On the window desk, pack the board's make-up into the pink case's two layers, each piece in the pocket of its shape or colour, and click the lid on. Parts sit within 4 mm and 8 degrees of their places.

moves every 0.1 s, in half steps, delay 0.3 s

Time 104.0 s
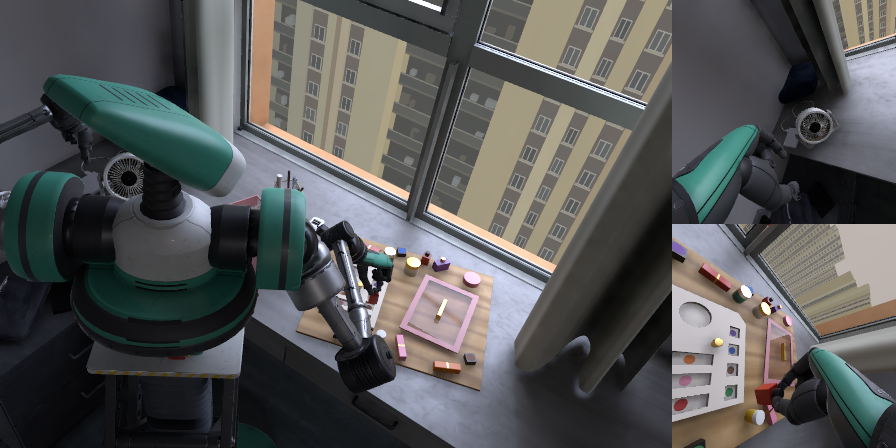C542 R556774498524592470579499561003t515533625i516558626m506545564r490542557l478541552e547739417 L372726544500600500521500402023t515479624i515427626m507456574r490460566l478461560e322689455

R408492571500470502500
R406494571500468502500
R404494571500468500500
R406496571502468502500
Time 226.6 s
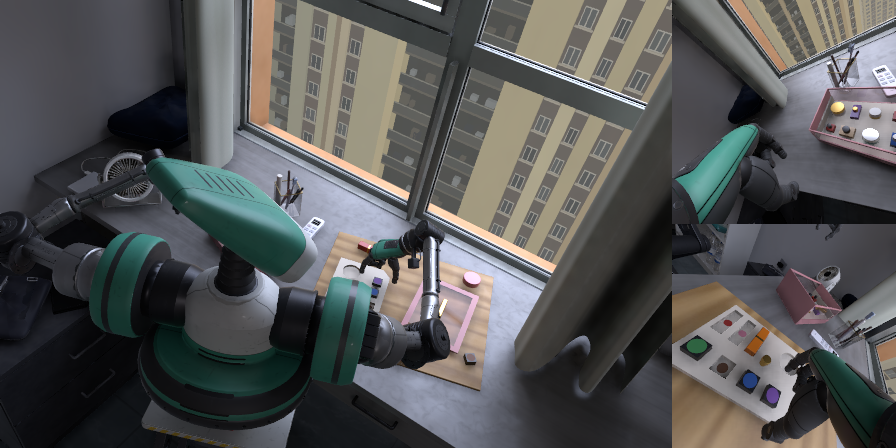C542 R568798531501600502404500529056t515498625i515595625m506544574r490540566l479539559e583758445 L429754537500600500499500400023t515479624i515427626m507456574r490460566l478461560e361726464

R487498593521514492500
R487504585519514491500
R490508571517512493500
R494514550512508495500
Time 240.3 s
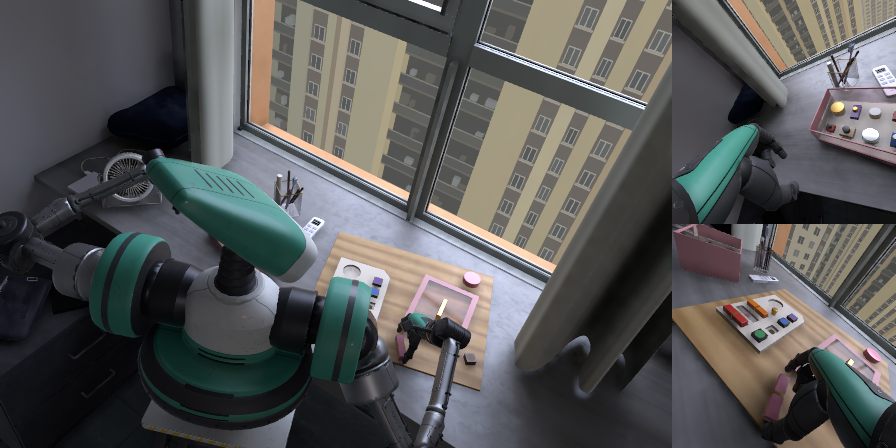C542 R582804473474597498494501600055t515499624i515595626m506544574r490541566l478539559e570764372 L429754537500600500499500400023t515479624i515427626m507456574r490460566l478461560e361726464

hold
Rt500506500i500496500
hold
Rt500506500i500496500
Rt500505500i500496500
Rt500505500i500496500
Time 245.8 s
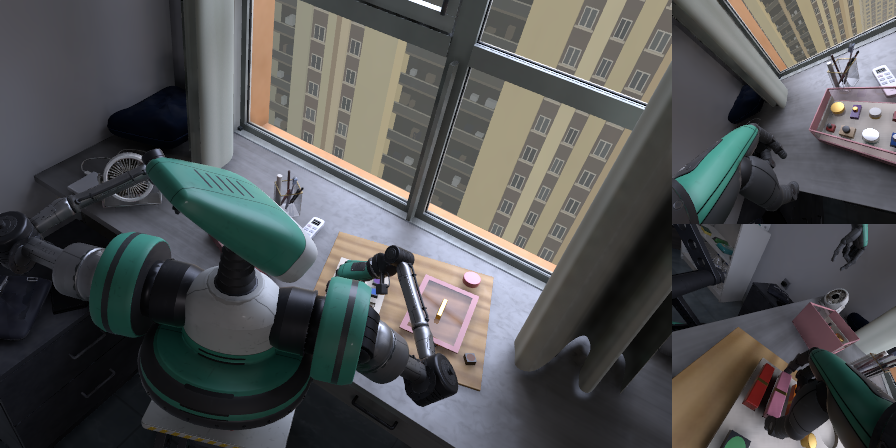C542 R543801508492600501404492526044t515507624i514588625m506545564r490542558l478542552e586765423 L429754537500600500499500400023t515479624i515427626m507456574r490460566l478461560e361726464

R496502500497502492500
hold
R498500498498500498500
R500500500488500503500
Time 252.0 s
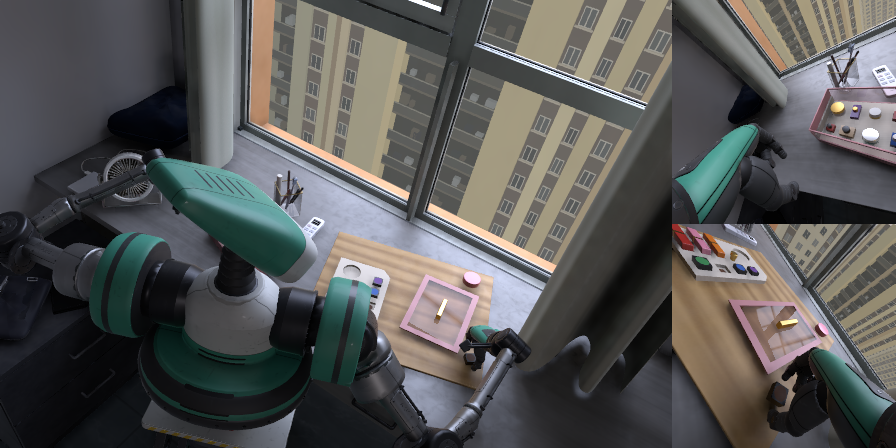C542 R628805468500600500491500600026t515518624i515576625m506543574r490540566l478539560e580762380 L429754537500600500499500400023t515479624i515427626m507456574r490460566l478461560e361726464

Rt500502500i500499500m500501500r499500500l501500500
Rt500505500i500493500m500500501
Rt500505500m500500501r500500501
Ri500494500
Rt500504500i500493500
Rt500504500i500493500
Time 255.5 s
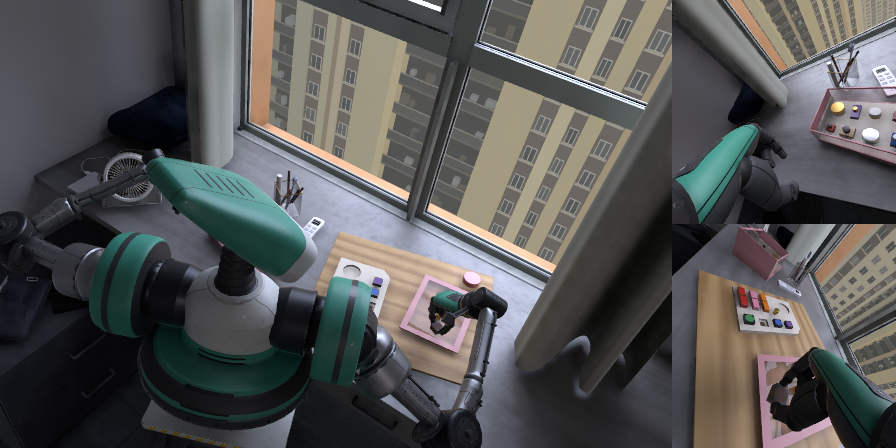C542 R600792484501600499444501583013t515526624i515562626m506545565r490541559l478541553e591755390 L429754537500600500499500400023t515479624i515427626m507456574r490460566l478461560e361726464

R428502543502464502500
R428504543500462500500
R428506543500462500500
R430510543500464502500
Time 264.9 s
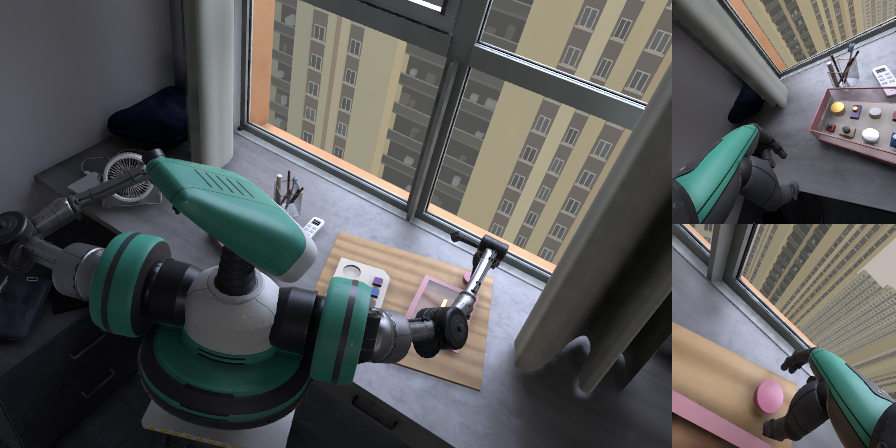C542 R642798540500600500542500591072t515505625i524590625m506594625r490540566l478539560e590748445 L429754537500600500499500400023t515479624i515427626m507456574r490460566l478461560e361726464

Rt500507500i500498500m500497500r500500498l501501498
Rt500501500i500499500m500497500r500500501l501500500
Rt500498500i500499500m500498500r500500501
Rt500497500m500499500r500500501l500500501
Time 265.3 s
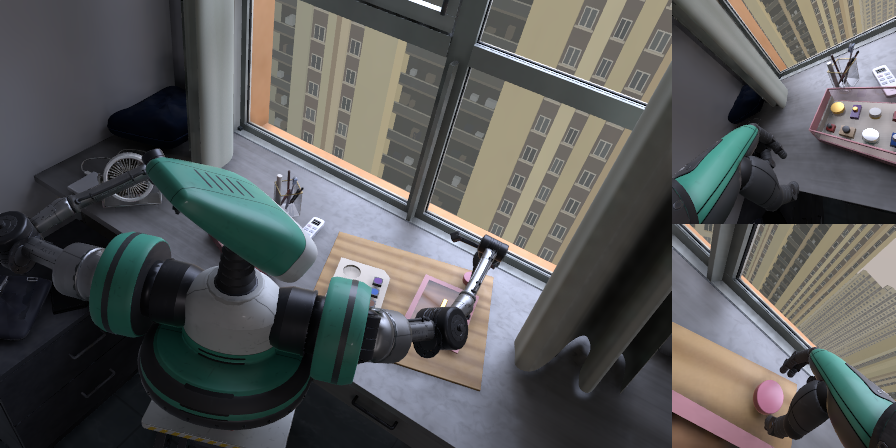C542 R642798540500600500542500591065t515508625i524587625m506588625r490540566l478539560e590748445 L429754537500600500499500400023t515479624i515427626m507456574r490460566l478461560e361726464

hold
hold
hold
hold
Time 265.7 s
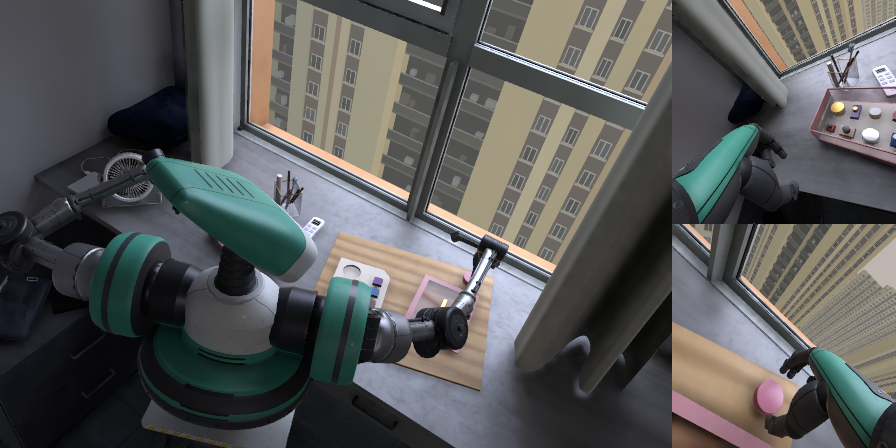C542 R642798540500600500542500591063t515508625i523586625m506586625r490540566l479539560e590748445 L429754537500600500499500400023t515479624i515427626m507456574r490460566l478461560e361726464

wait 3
R498510500
R496522500502502500500
R496532500
R498534500
R498526500
hold
hold
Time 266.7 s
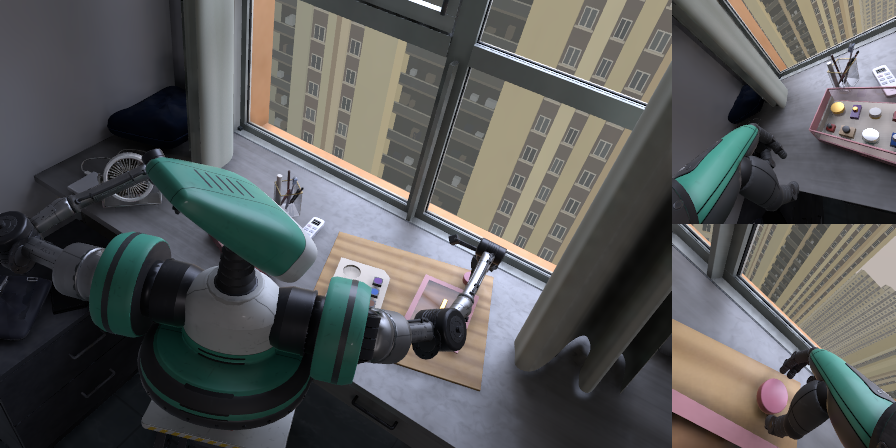C542 R641802540500600500543500590063t515508625i523586625m506586625r490540566l479539560e589750446 L429754537500600500499500400023t515479624i515427626m507456574r490460566l478461560e361726464

hold
hold
hold
R502498500
hold
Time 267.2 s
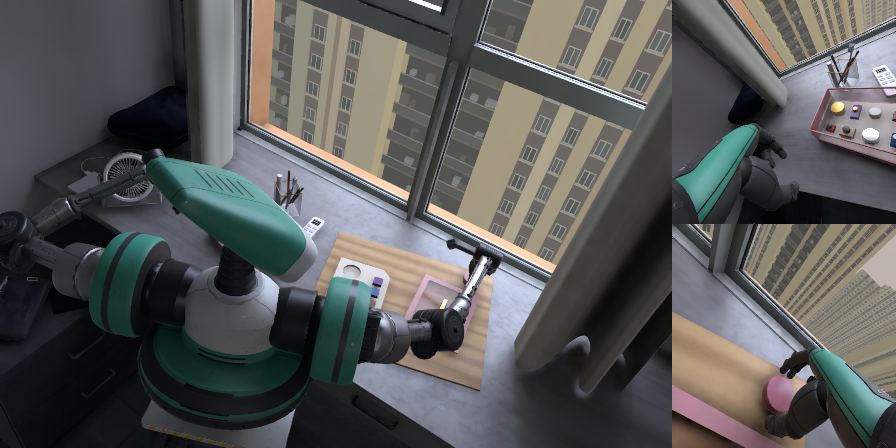C542 R641805540500600501543500590063t515508625i523586625m506586625r490540566l479539560e589750446 L429754537500600500499500400023t515479624i515427626m507456574r490460566l478461560e361726464

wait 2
R500500500t500503500i500496500m500496500
R500502500t500504500i500495500m500495500
Rt500504500i500495500m500495500
Rt500504500i500495500m500495500
Rt500504500i500495500m500495500
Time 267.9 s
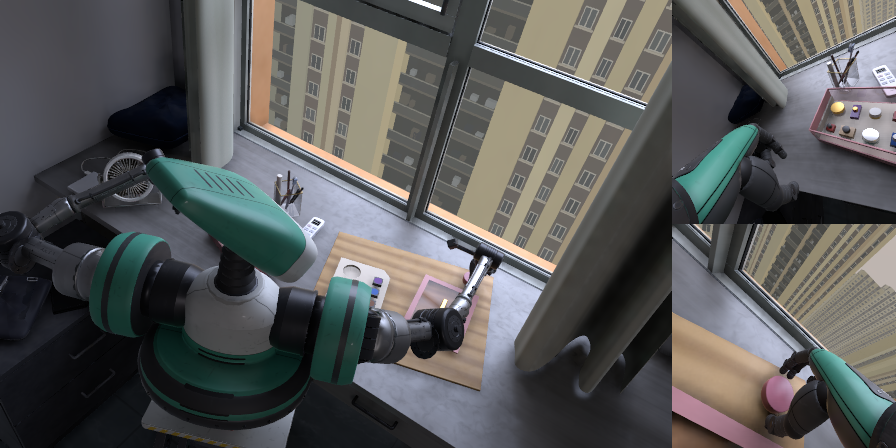C542 R641805540500600501543500590058t515510625i523583625m506583625r490540566l479539560e589750446 L429754537500600500499500400023t515479624i515427626m507456574r490460566l478461560e361726464

Rt500504500i500495500m500495500
Rt500504500i500495500m500495500
Rt500499500i501500500m500495500
Rt500502500i500499500m500499500
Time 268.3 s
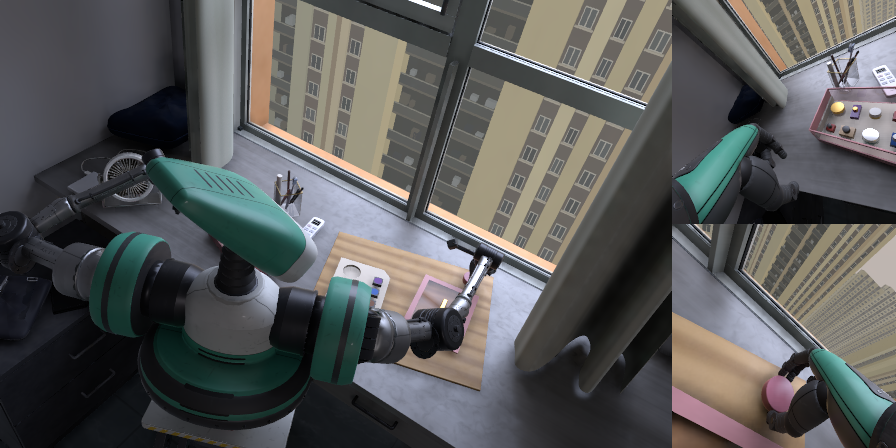C542 R641805540500600501543499590048t515514625i524577625m506577625r490540566l479539560e589750446 L429754537500600500499500400023t515479624i515427626m507456574r490460566l478461560e361726464

R500496500t500507499i500498499m500499499r500500499l500500499
R500484498t501511499i499496500m500498499r500500497l501500497
R498468500m500497499
R490456499i499494499m500495499r500500497l501500497
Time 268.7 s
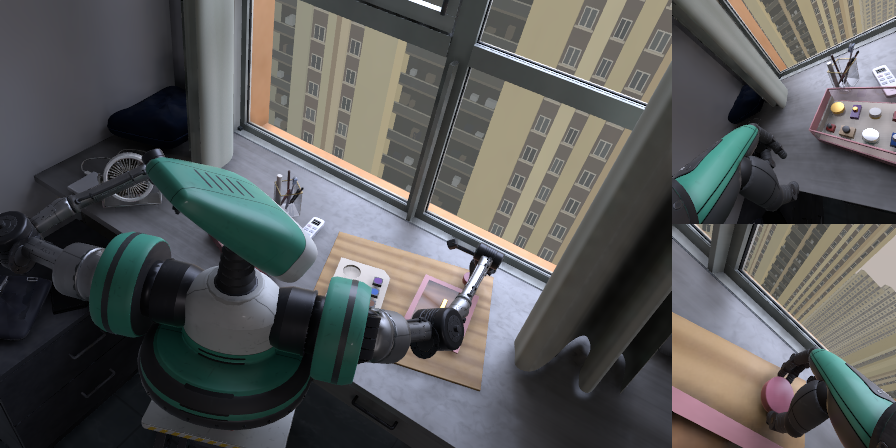C542 R641805540500600500543500590046t515514625i524576625m506576626r490540566l479539560e589750446 L429754537500600500499500400023t515479624i515427626m507456574r490460566l478461560e361726464

R476454500500498500500t500508499m500494499r500500497l501500497
R448460498500494502500
R422466498498492502500t500509499m500495499r500500497l500500498
R400474498498490500500m500496499r500500497l500500498
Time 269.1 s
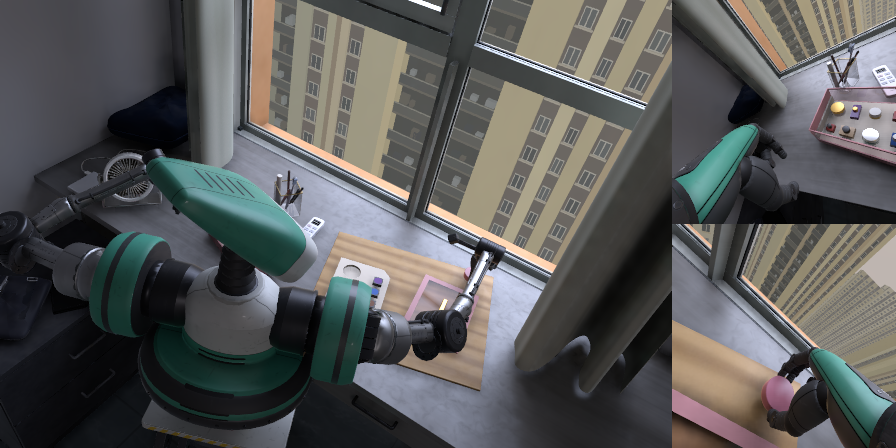C542 R639797541500600501542499591045t515516625i524575625m506575625r490540562l479539556e591750443 L429754537500600500499500400023t515479624i515427626m507456574r490460566l478461560e361726464

R390480497500490500500
R386488497500488502500i500496500r500501498l500501498
R386492497498488502500
R384496499498488502500
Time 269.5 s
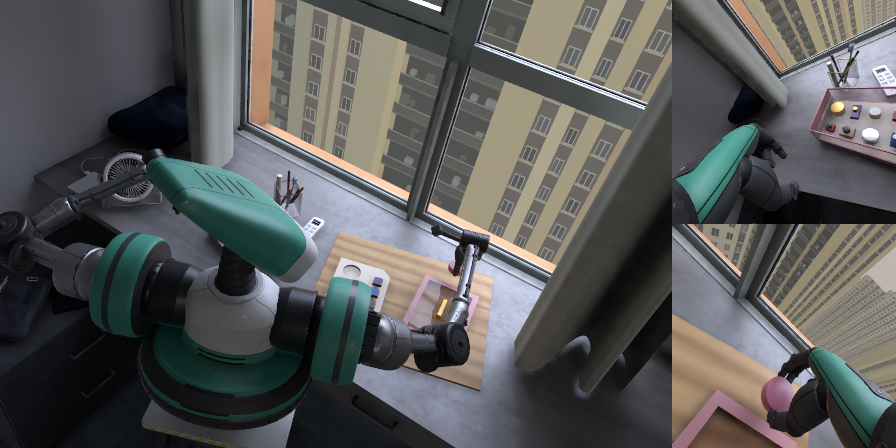C542 R621792540501600501537499593045t515515624i524575625m506575625r490540559l479539553e591754436 L429754537500600499499499400023t515479624i515427626m507456574r490460566l478461560e361726464

R382498499500490502500r500501499l500501499
R384500497500490502500
R386502497500490500500
R386504497498488500500r499501499l500501499e483516507
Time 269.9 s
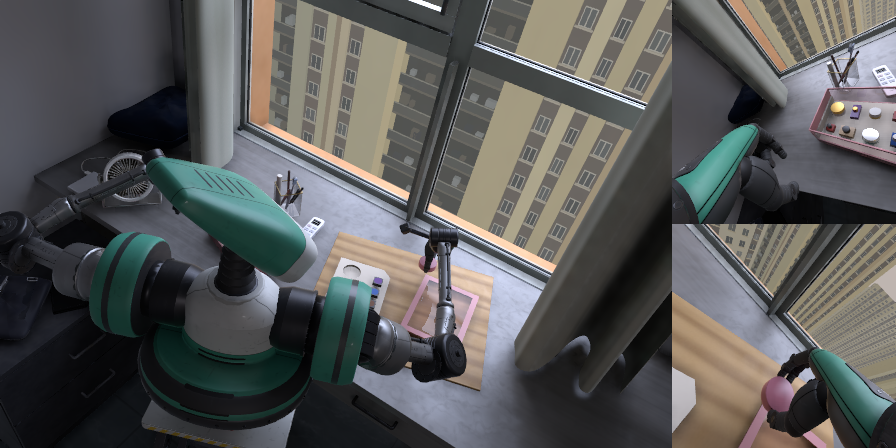C542 R598791539500600500530500595045t515515624i524575626m506575625r490541557l479540552e589759432 L429754537500600499499499400023t515479624i515427626m507456574r490460566l478461560e361726464

R386506499500488500500
R386510499500490502500
R388516497500490502500
R398520496498490502500
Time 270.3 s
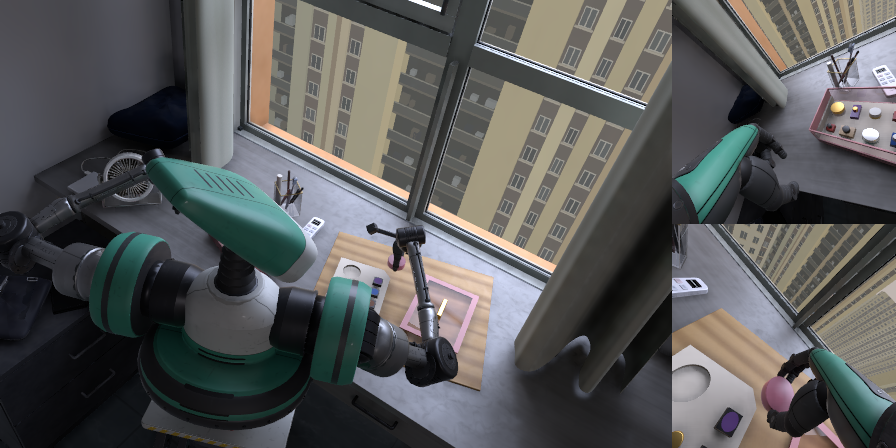C542 R575791539500600500523499597045t515515624i524575626m506575625r490542556l478542551e586762433 L429754537500600500499500400023t515479624i515427626m507456574r490460566l478461560e361726464

R412526497498490500500
R440530499
R466530499
R488520499
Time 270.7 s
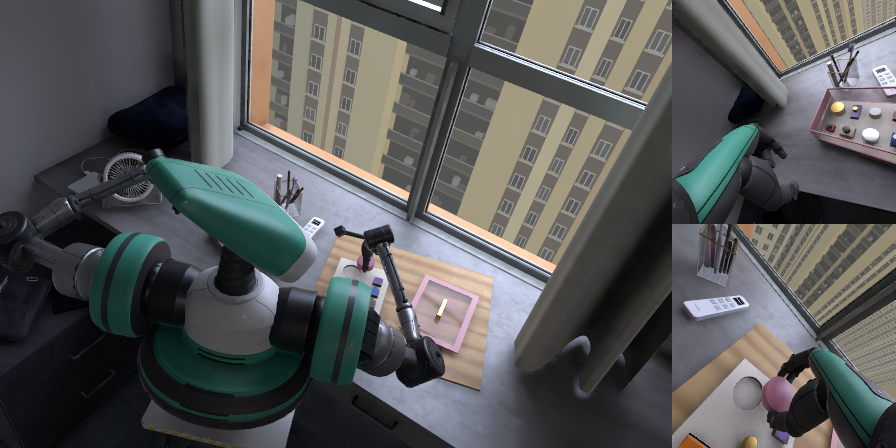C542 R555795538500600500516500599045t515515624i524575626m506575625r490542556l478542551e579767436 L429754537500600500499500400023t515479624i515427626m507456574r490460566l478461560e361726464

R496508500
hold
hold
R502504500502500502500
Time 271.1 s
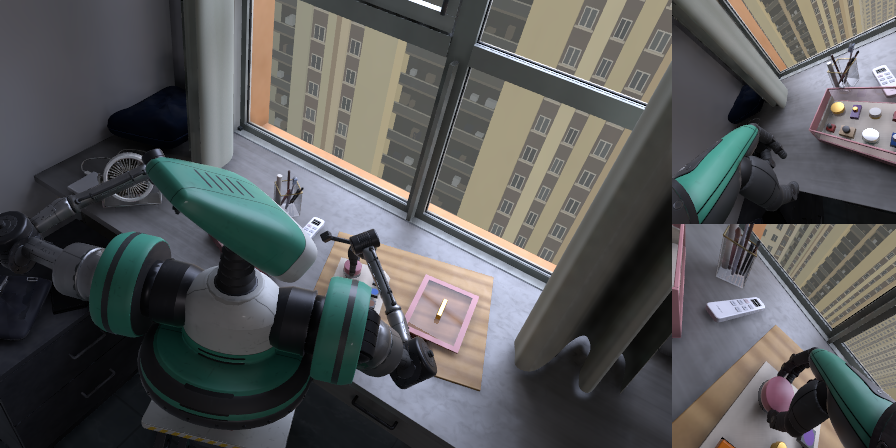C542 R550799538500600500515500599045t515515624i524575626m506575625r490542556l478542551e577769436 L429754537500600500499500400023t515479624i515427626m507456574r490460566l478461560e361726464

R502508502502500504500
R502512500
R500510500
R500512500
R500510500
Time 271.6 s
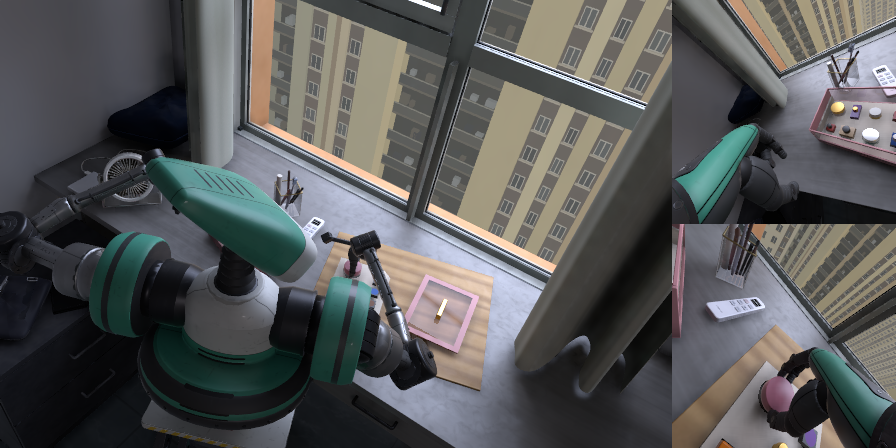C542 R550801538498600500515500599045t515515624i524575626m506575625r490542556l478542551e577769435 L429754537500600500499500400023t515479624i515427626m507456574r490460566l478461560e361726464

hold
hold
hold
Rt500505500i500498500m500498500
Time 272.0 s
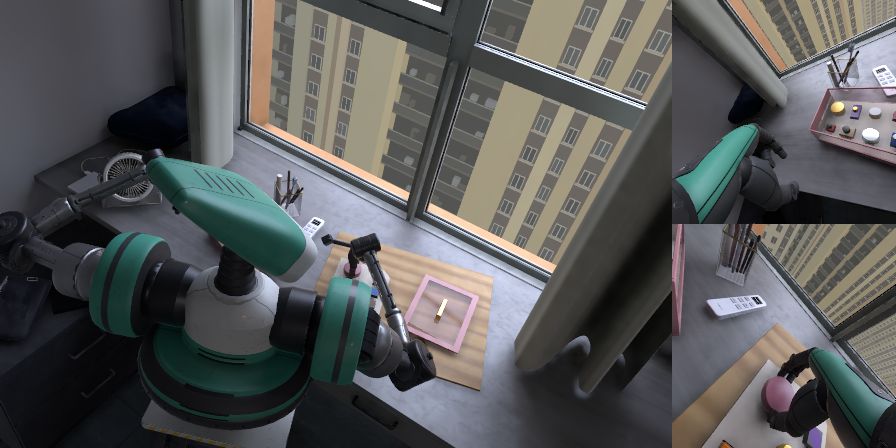C542 R550803538498600500515500599045t515515624i524575626m506575625r490542556l478542551e577770435 L429754537500600500499500400023t515479624i515427626m507456574r490460566l478461560e361726464

Rt500499500i500499500m500499500
Ri500501500m500501500
Rt500499500i500502500m500502500
Rt500498500i500503500m500503500
Rt500497500i500503500m500503500
R500500500t500496500i500506500m500507500r500500503l500499503
Rt500498500r500499504
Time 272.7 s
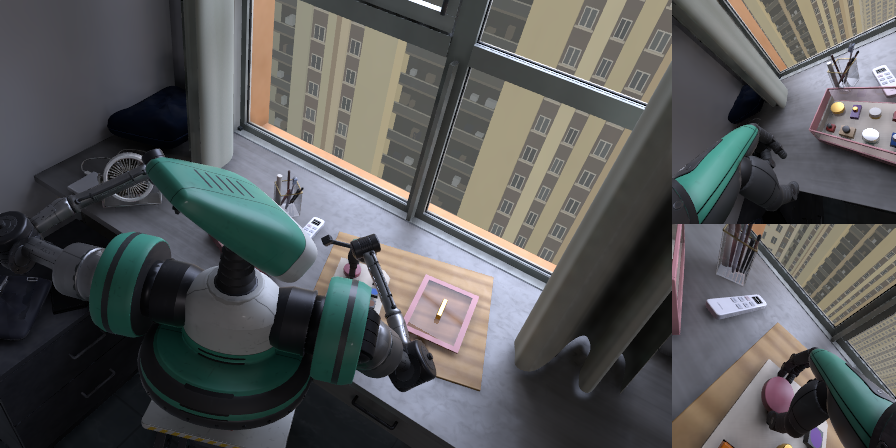C542 R550803538498600500515500599049t515513625i524577626m506577625r490542556l478542551e577770434 L429754537500600500499500400023t515479624i515427626m507456574r490460566l478461560e361726464

Rr501497505l501498506
Rm500502500r500499506l500499503
Rl500500503
Rm500501500r500501503l500500502
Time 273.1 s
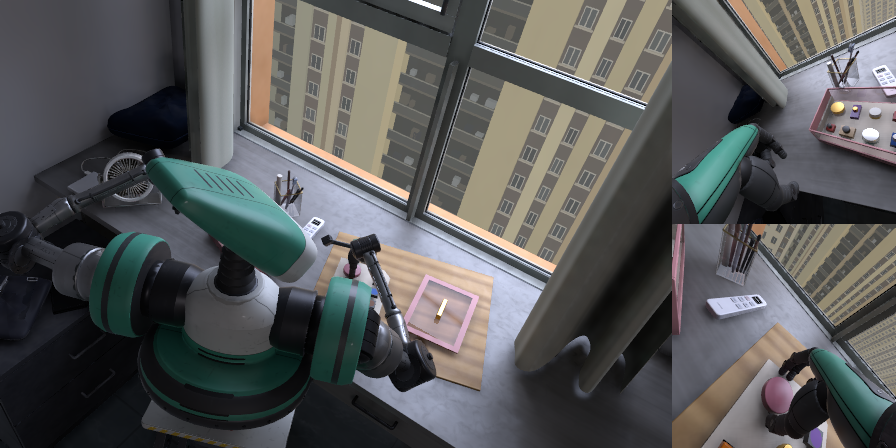C542 R550803538498600500515500599058t515510625i524583626m506583625r490541560l478541554e577770435 L429754537500600500499500400023t515479624i515427626m507456574r490460566l478461560e361726464

Rm500501500r500500502
hold
R500490500r500500501l501500501
R500476500
R500454500
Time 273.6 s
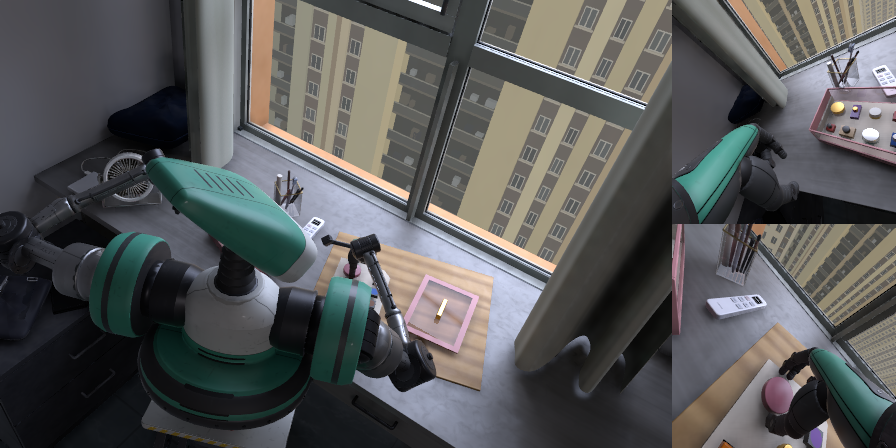C542 R550803538498600500515500599058t515510625i524583626m506584625r490540565l478540558e577770435 L429754537500600500499500400023t515479624i515427626m507456574r490460566l478461560e361726464

R500434500m500499500l500499501
R500416500
R500406500
R498400500
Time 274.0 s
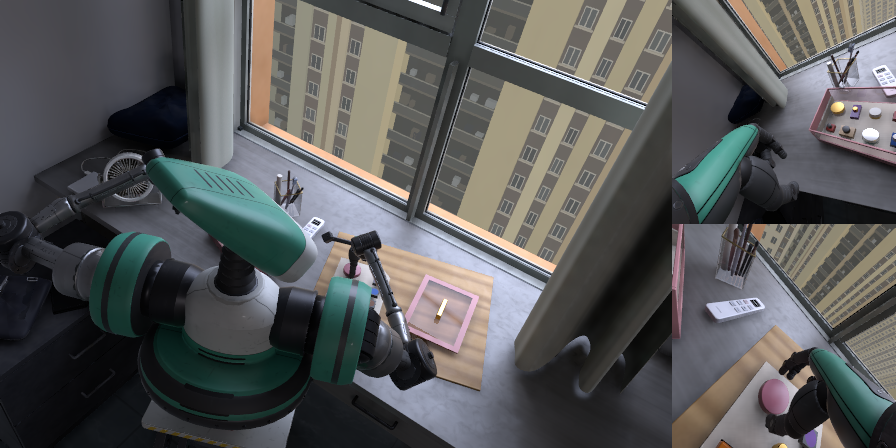C542 R550797538498600501515500599059t515510625i524583626m506584625r490540566l479540559e578768436 L429754537500600500499500400023t515479624i515427626m507456574r490460566l478461560e361726464

R498398500
R500402500498500498500
R500412500
R500428500
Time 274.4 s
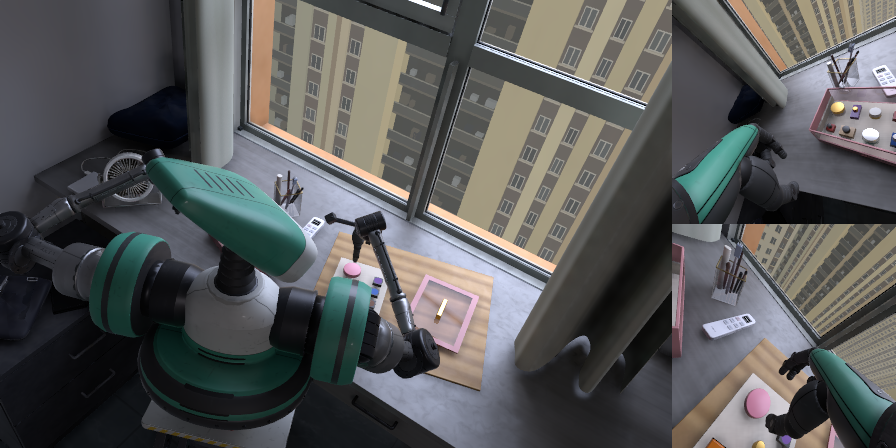C542 R550778538498600501515500599058t515510625i524583626m506583625r490540566l478539559e579764443 L429754537500600500499500400023t515479624i515427626m507456574r490460566l478461560e361726464

R500448500
R500468500
R500486500
hold
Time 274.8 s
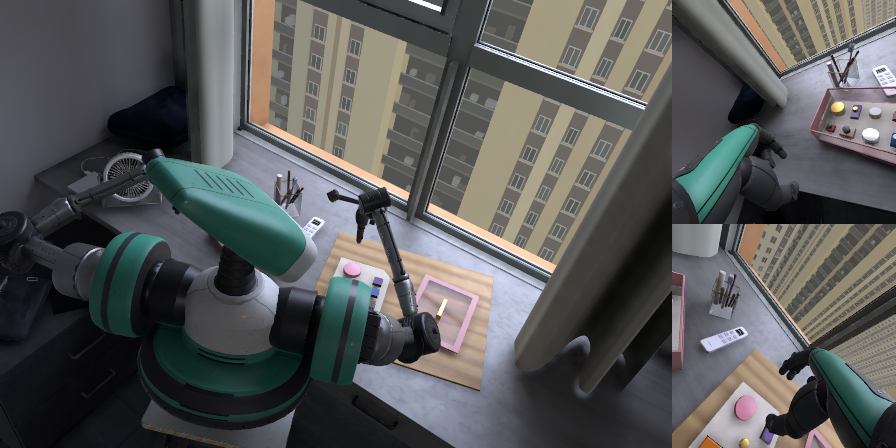C542 R550761538499600500515500599058t515510625i524583626m506583625r490540566l478539559e579759450 L429754537500600500499500400023t515479624i515427626m507456574r490460566l478461560e361726464

hold
B500500501
B500500508
B500500522
R498498500500500498500 B500500539
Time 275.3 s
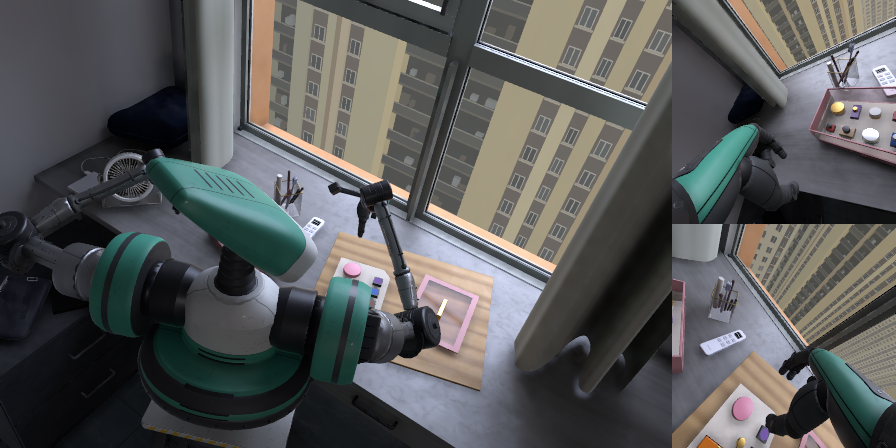C542 R550759538499600500515500599058t515510625i524583626m506583625r490540566l478539559e579758451 L429754537500600500499500400023t515479624i515427626m507456574r490460566l478461560e360726464

B501500553
B501500565
B501500572
B501500576
